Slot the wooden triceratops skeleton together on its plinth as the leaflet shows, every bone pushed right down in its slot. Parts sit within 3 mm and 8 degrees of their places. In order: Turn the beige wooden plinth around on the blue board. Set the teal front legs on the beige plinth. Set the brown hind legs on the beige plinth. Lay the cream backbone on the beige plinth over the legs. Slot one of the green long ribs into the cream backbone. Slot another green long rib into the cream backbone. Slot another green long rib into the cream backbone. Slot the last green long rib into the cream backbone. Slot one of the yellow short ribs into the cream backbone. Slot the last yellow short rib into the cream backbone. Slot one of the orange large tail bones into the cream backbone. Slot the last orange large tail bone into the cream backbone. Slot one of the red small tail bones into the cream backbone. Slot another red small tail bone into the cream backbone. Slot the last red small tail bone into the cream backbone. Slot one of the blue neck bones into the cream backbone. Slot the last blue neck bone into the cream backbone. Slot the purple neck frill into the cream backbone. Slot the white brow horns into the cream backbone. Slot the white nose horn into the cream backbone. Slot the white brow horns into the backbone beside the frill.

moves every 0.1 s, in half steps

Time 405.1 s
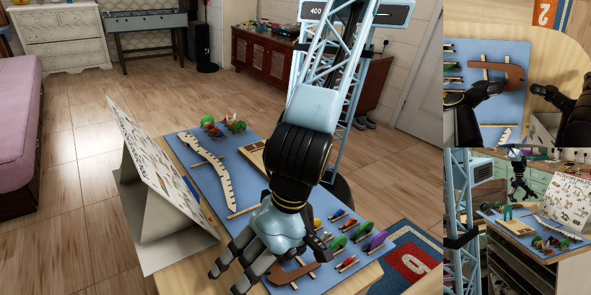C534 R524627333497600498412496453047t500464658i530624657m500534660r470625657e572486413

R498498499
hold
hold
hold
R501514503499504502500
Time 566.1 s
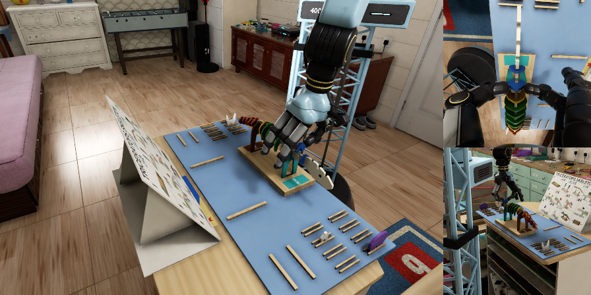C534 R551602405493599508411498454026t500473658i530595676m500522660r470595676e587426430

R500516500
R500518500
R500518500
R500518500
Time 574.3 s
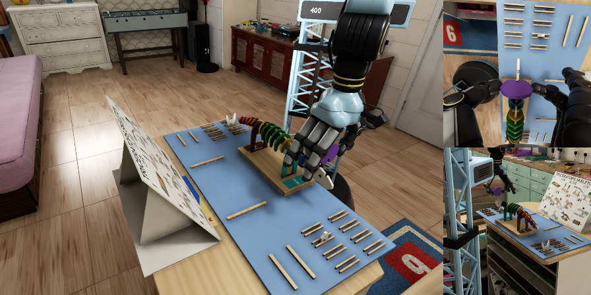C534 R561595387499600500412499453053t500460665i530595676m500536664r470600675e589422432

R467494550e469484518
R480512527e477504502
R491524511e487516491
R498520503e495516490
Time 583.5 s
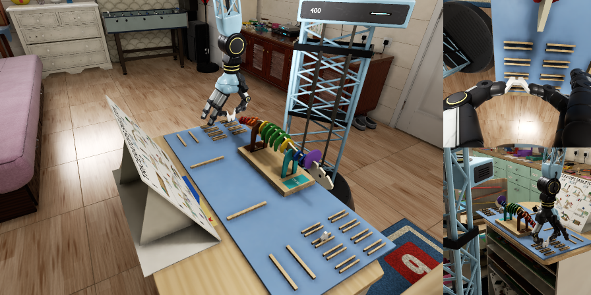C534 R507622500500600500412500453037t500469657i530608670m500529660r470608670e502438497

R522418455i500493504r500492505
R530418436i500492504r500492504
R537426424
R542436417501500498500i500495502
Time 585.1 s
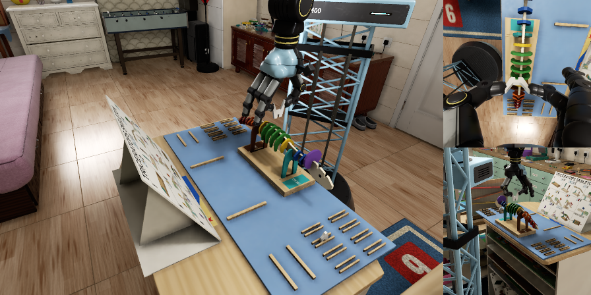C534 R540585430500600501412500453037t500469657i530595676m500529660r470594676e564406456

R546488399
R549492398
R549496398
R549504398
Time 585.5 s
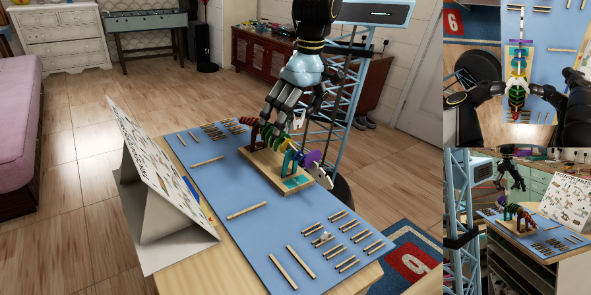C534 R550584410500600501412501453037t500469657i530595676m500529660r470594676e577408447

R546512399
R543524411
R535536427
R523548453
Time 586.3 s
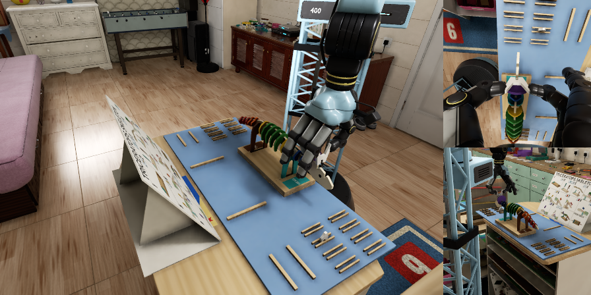C534 R560596389500600501412500453037t500469657i530595676m500529660r470594676e585423432

hold
hold
R499504502498500503500
R499510502498502506500
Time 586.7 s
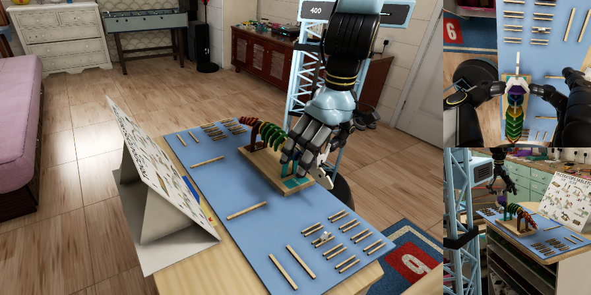C534 R560596389499600500412499453037t500469657i530595676m500529660r470594676e585423432

R500514500
R501516498
R500516500
R499518502
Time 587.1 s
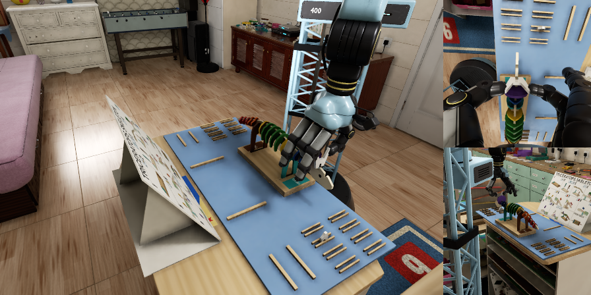C534 R560599389497600500412498453037t500469657i530595676m500529660r470594676e587425430

R499520502
R500520500
R500516500
R502512501
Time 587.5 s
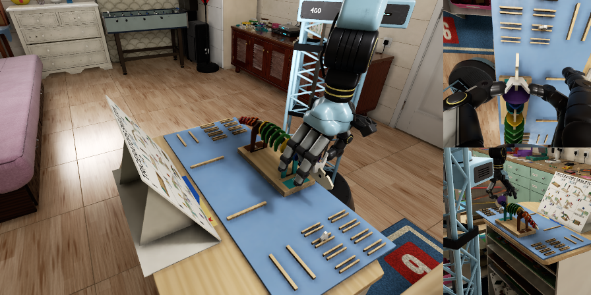C534 R560603389497600500412498453037t500469657i530595676m500529660r470594676e586428429

R501508503
hold
hold
R500500500
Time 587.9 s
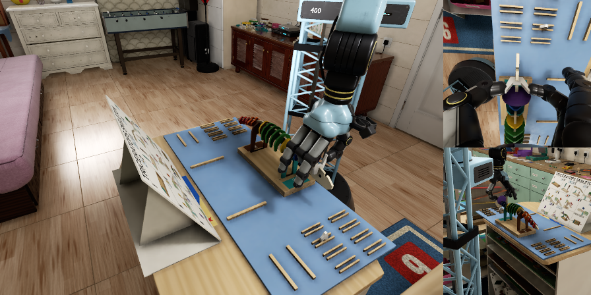C534 R560604389497600500412497453037t500469657i530595676m500529660r470594676e586429428

hold
Rt500502500m500496499
Rt500500501m500499500
Rt500499500m500501500
hold
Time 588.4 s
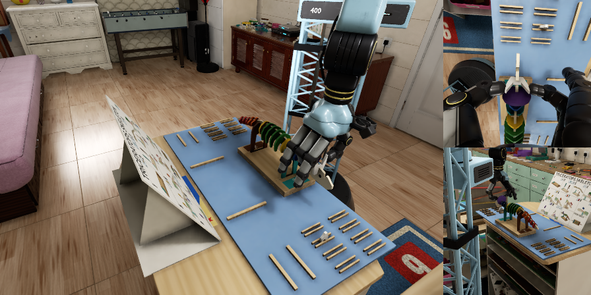C534 R560604389497600500412497453040t500468658i530595676m500531660r470594676e586429428

Rt500499499m500501499
Rt500498500i500502499m500501500r500502499
Rt500495500i500504498m500504501r500504498
Rt500495501
Rt500497501i500510495r500510495
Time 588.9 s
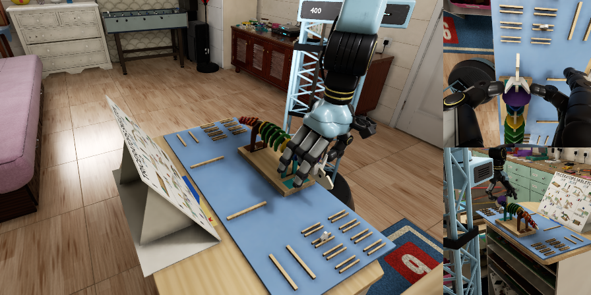C534 R560604389497600500412497453046t500464658i530598674m500534660r470597675e586429428

Ri500517490r500514492
R498488499t500503500i500524484m500496500r500526483
R499468497t500507499m500492499
R499458490t500510499m500489499
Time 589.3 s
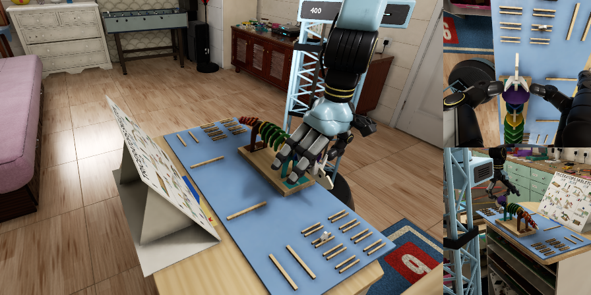C534 R559602389497600500412497453043t500465658i530621660m500531660r470621660e586427429

R500462478t500507500m500495500
R497484457t500501499m500499499
R496508436501500498500t500502499i500498501m500495497r500497503
R496532419t500503498i500494505m500491496r500493506
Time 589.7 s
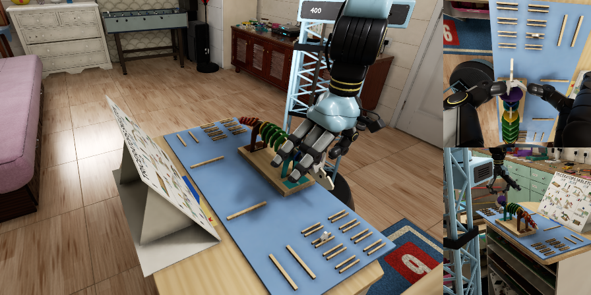C534 R559598381498600500412498453035t500469658i530623658m500528660r470624657e588427429

R496548411501500498500t500505498i500493506
R494562413t500500501i500503497m500501501r500503498
R494570417t500502501m500500502
R495560437498500499500t500503501
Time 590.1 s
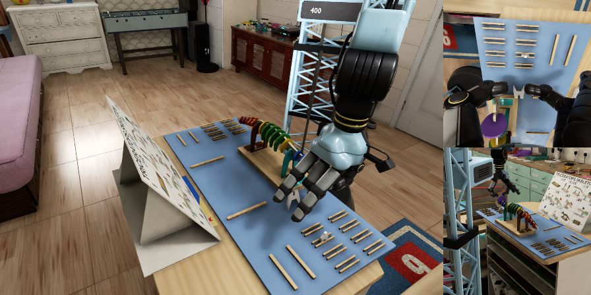C534 R558609364499600501412499453029t500472658i530622659m500524659r470622659e589444420

R498532470t500501499i500502499m500498500r500501499
Rt500501500i500501499m500500501r500501499
Rt500501500m500499500
R501500498500500500500t500500501m500500501
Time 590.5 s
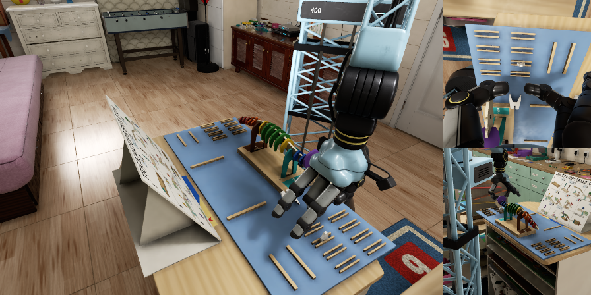C534 R558613360499600501412500453026t500474658i530624657m500523660r470624657e588448418

R500504493t500501500m500499500
R499512490t500501500
R497532486
R499548480t500501500
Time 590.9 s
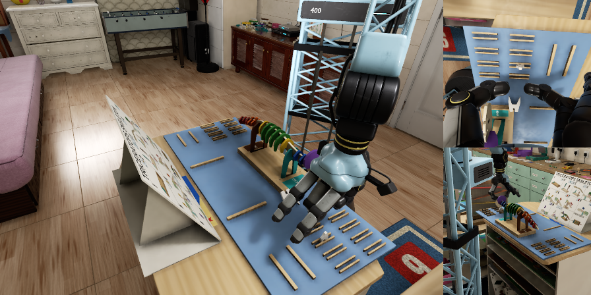C534 R558616358499600501412500453025t500474658i530624657m500522660r470625657e588452416

R499554480498500499500
R501548484
R500538493
R499528497
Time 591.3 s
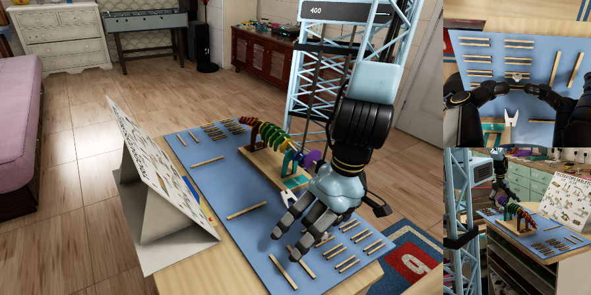C534 R557626355500600501412500453024t500475658i530624657m500522660r470625657e587462414

R500514500
hold
hold
hold
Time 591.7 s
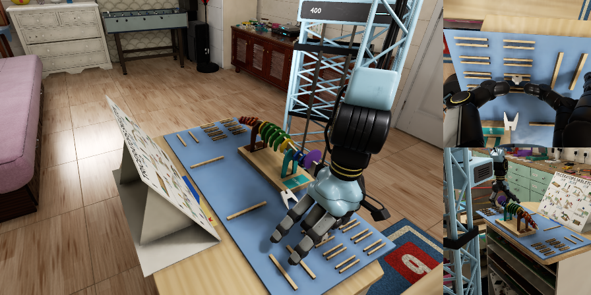C534 R557627355500600501412500453024t500475658i530624657m500522660r470625657e586463413

R498516499
R498530499
R500534500
R501524498
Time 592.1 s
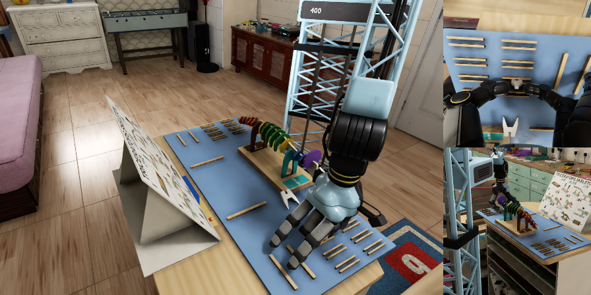C534 R557632354500600501412500453024t500475658i530624657m500522660r470625657e586467412

R500510500
hold
hold
Rt500502500m500498500
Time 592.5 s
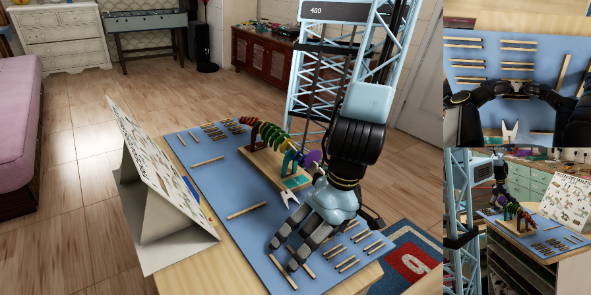C534 R557633354500600501412500453024t500475658i530624657m500522660r470625657e585468412

Rt500505500m500495500
Rm500495500
Rt500505500m500495500
Rt500504500m500495500
Rt500499500m500499500
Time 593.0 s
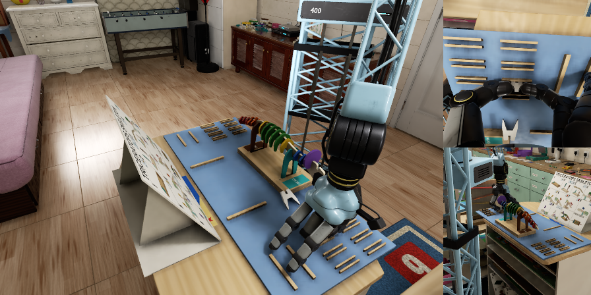C534 R557633354500600500412500453014t500480659i530624657m500517661r470625657e586468412

Rt500500499i500499502m500496498r500498502
R500502500t500502497i500496504m500494496r500494505
R500500500t500502498i500493506m500496497r500493506
R500488500t500504498i500493506m500494497r500492506
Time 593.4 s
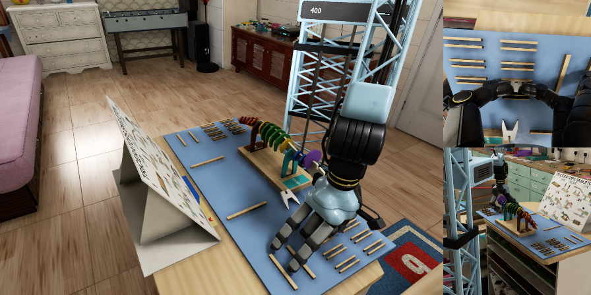C534 R557633354500600501412500453014t500479658i530620661m500516660r470619661e585468412

R501472503t500505498i500492506m500493497r500492506
R502450508i500492506r500492506
R504434517i500492506m500492497r500492505
R505420532i500492505r500492505
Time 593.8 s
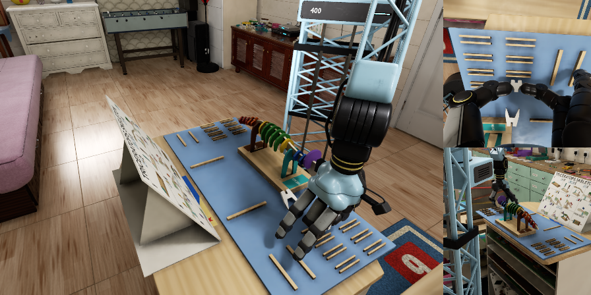C534 R558623357499600500412499453014t500479658i530611668m500516660r470609668e586460414

R508412550t500505497i500492505m500492496r500492505
R510412566i500492505r500492505
R511418574i500492504r500492505
R514428578r500492504
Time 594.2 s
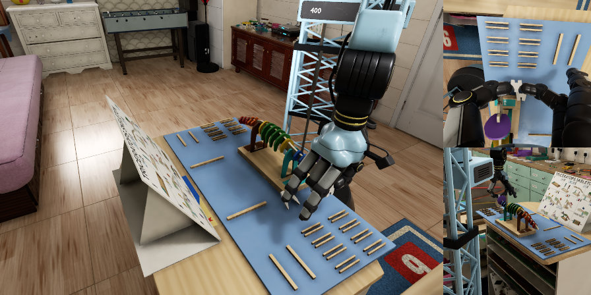C534 R560606370499600499412499453014t500479658i530601674m500516660r470600674e587440422

R515436576
R513456568i500495502
R508478553
R504508531
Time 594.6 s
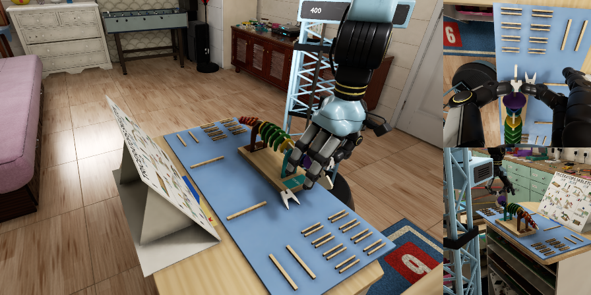C534 R563599382499600500412499453014t500479658i530595676m500516660r470596676e588427429

R501524513
R501522503
hold
hold
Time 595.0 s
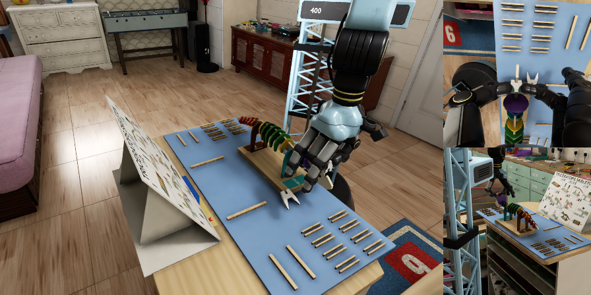C534 R563602383500600500412500453014t500479658i530595676m500516660r470596676e587429428

R499500502500498500500
hold
hold
R500504500502502501500
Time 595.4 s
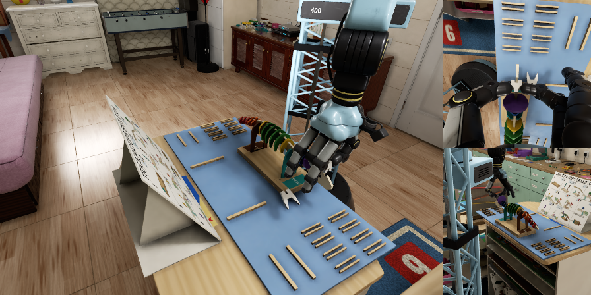C534 R563602383500600501412500453014t500479658i530595676m500516660r470596676e587429428

R498508499504502505500
R498512499
R501514498
R497516501
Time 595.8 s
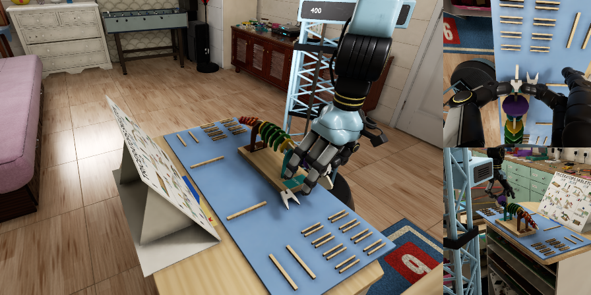C534 R562605383498600502412499453014t500479658i530595676m500516660r470596676e590431426

R499518502
R500518500
R500518500
R499516502
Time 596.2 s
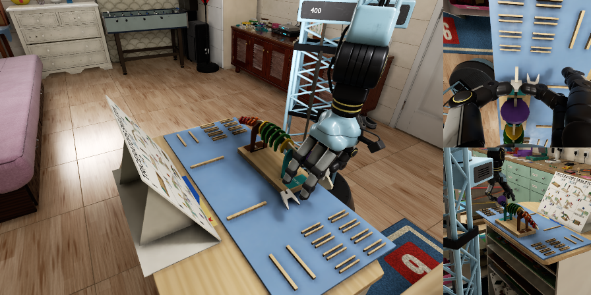C534 R562608383497600502412499453014t500479658i530595676m500516660r470596676e589434424

R499514502
R500508500
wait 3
Rt500503499m500496498r500499500
Rt500499500m500499500r500501500
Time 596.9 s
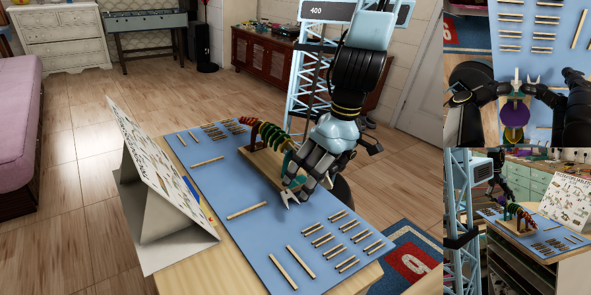C534 R562610383497600502412499453014t500479658i530595676m500516660r470595676e589436424

Rm500501500r500501500
hold
Rt500498500m500502500r500499500
Rt500497500i500510495m500505500r500509495
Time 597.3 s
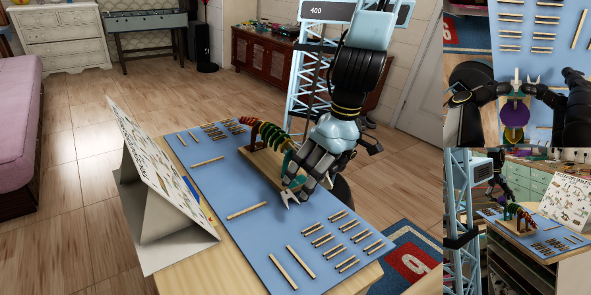C534 R562610383497600502412499453016t500478658i530595676m500517660r470596676e589436424

Rt500496500i500519489m500505500r500517490
Rt500498500i500520488r500519488
Ri500518488r500517488
Ri500513491r500512491
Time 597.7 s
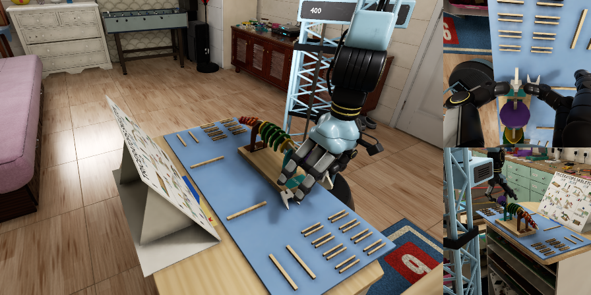C534 R562610383497600502412499453024t500475658i530616664m500522661r470615664e589436424

R500490500t500498500m500502500r500508494
R500470500500502500500t500495500i500504496m500506500r500505496
R497458501501506503500t500495500i500502498
R496462500501514503500t500496500
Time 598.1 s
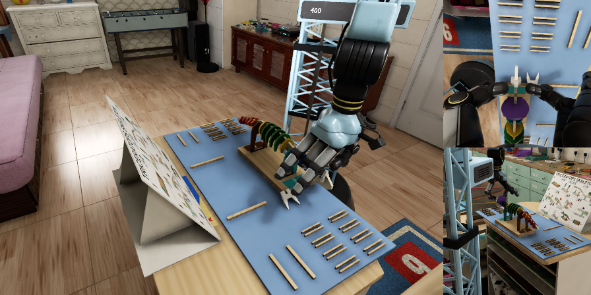C534 R562605383497600502411498455031t500472658i530623658m500526661r470624658e590432425

R492474497501522506500
R491484496502530508500
R488488497503534509500
R486490496503536509500
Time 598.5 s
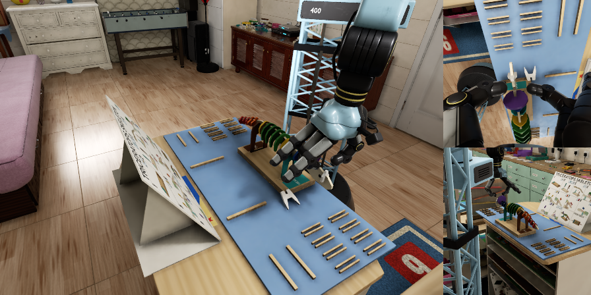C534 R560601383493600504404494473035t500470658i530625657m500528661r470624657e598431425

R482496495505536510500
R482500495505536510500
R482504495505536510500
R480504494506536509500
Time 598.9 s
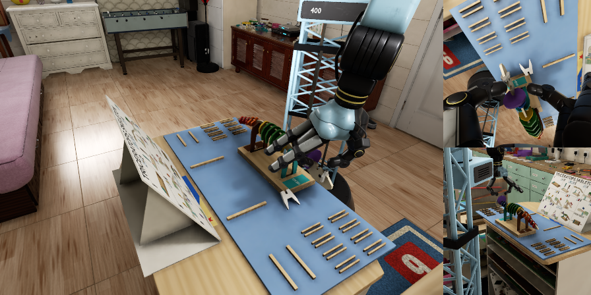C534 R556600382488599510401489498035t500470658i530625657m500528661r470624657e607435422

R476510496506536509500
R477512495506536509500
R478516498507536507500
R478516498510534507500
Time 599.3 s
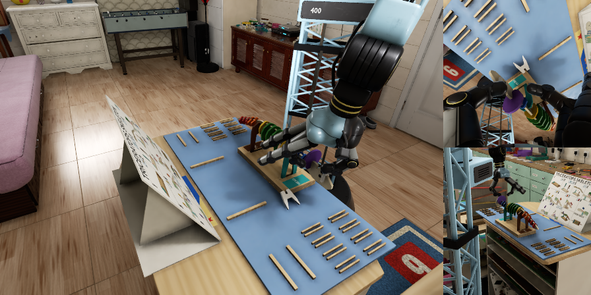C534 R552602381487598517404483522035t500470658i530625657m500528661r470624657e613444418

R476518496510534507500
R476522496507536507500
R477526499508536505500
R477528502508536505500
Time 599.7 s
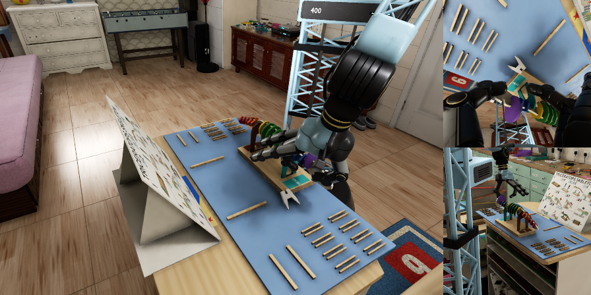C534 R547607381488596527413477544035t500470658i530625657m500528661r470624657e614455414

R479530503509536504500
R481530504509536504500
R482534505509536501500
R483538508509534501500
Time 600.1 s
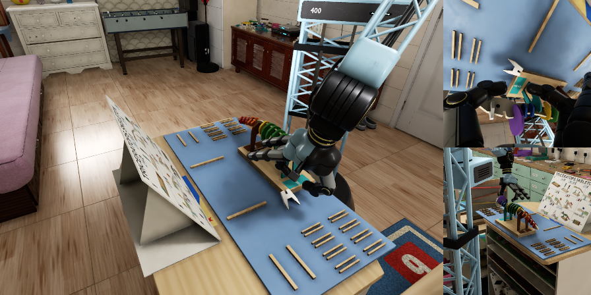C534 R544613382494593535428471563035t500470658i530625657m500528661r470624657e610466411

R487544513509532501500
R489550517507526500500
R492552519504518500500
R496550521503510499500
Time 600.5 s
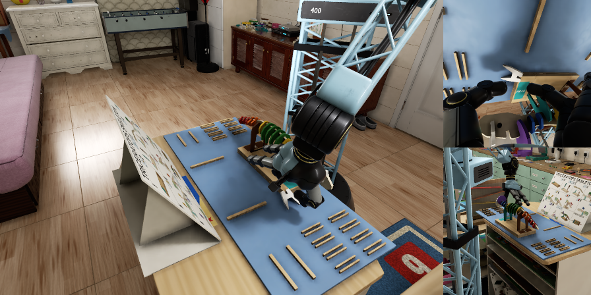C534 R542622385500591541441467574035t500470658i530625657m500528661r470624657e605477409

R499538516500504500500
R502520508
hold
hold
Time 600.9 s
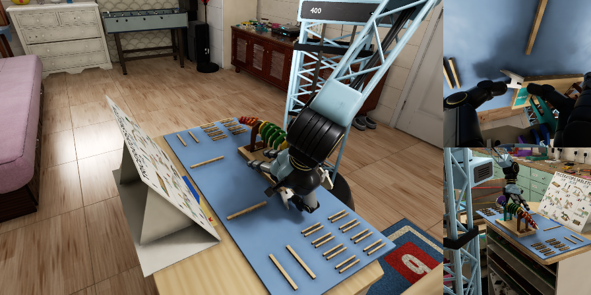C534 R542627387501591541442467575035t500470658i530625657m500528661r470624657e604481408

hold
R497514508500496500500
R499528513500494500500
R499534516500494500500
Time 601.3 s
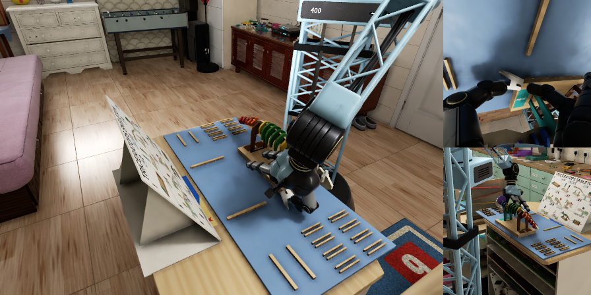C534 R541630388500591541441467573035t500470658i530625657m500528661r470624657e603482408

R501524510
R500512507
hold
hold
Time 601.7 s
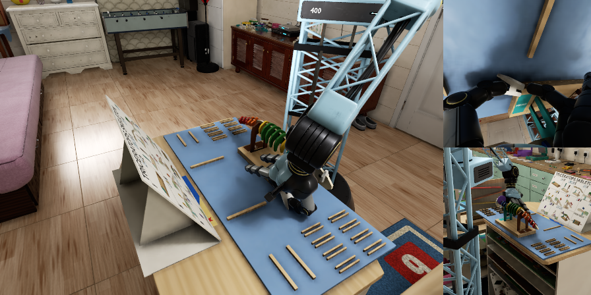C534 R541633389500591541440467573035t500470658i530625657m500528661r470624657e603484408

Rt500504500m500498499
Rt500507500m500494499
hold
Rm500495500
Rm500495500
